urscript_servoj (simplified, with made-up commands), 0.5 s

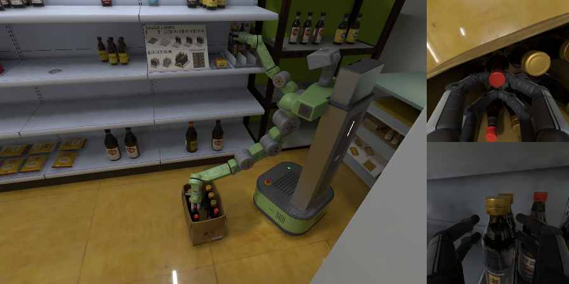R joints -13 79 33 27 135 61 -87, 853 -114 1105, 99 -16 0, -16 -99 -1, 63, tips 18 -40 147, 18 40 147, -18 40 147, -18 -41 147. L joints 67 22 29 26 27 -91 96, 282 664 248, 0 0 -100, 71 -70 0, 21, tips 18 17 146, 18 -20 146, -18 -4 146, -18 6 146. Torso joints 252. Base. Camera -497 1189 1489, 61 -51 -60, -62 -78 3
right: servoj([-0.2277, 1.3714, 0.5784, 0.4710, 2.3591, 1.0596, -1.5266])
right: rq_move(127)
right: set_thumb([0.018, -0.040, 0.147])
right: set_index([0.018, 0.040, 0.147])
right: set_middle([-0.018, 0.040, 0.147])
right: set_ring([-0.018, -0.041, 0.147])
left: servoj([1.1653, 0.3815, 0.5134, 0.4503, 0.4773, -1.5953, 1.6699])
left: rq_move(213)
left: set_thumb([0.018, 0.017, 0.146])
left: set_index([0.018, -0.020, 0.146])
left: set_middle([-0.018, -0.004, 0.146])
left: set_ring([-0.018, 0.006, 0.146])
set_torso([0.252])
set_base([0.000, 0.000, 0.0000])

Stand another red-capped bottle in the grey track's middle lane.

right: servoj([-0.2648, 1.1775, 0.8001, 0.5828, 2.3102, 1.2259, -1.6389])
right: set_thumb([0.018, -0.040, 0.146])
right: set_index([0.018, 0.040, 0.146])
left: servoj([1.1655, 0.3802, 0.5153, 0.4512, 0.4780, -1.5966, 1.6699])
left: rq_move(243)
left: set_thumb([0.018, -0.005, 0.136])
left: set_index([0.018, 0.013, 0.131])
left: set_middle([-0.018, 0.027, 0.126])
left: set_ring([-0.018, -0.023, 0.127])
set_base([0.000, 0.000, -0.0001])
